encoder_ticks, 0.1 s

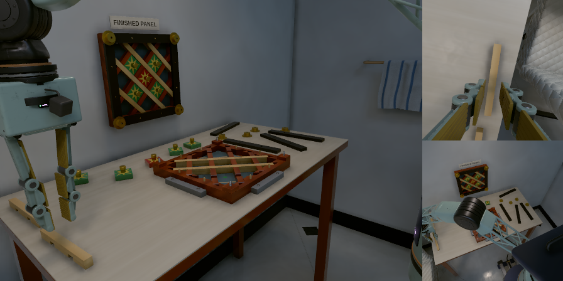R joints -50 49 77 0 54 45, 630 706 84, 0 0 -100, -7 100 0, 28. Torso joints 23. Base. Camera 92 876 359, 64 -71 -29, -75 -66 -3
1483,2607,2923,2047,2665,2566,28,23,0,0,2048

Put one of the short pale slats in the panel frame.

1483,2612,2927,2048,2654,2564,28,23,0,0,2048
